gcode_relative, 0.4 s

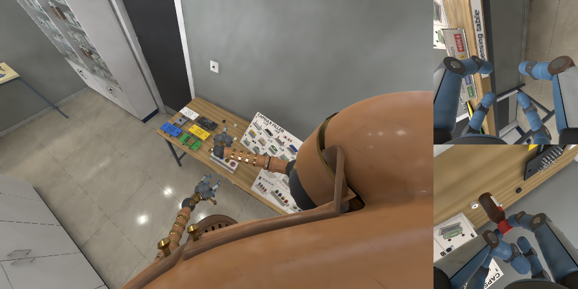R 669 -362 956, 66 -48 -58, 46 -34 82, 0, tips 0 34 121, 19 -1 180, 0 45 179, -19 0 180. L 429 -150 782, 40 -71 -57, -82 1 -58, 69, tips 0 44 179, 45 0 178, 0 -45 179, -44 0 179. Base. Head -25 57. Camera 97 -31 1852, 49 -23 -84, -42 -91 0

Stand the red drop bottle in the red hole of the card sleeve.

T1 G91 G1 X-91.3 Y11.6 Z11.5 A-0.1 B-0.1 C-11.2 S0.2
T2 G91 G1 X0.0 Y0.0 Z0.0 A0.0 B0.0 C0.0 S70.0
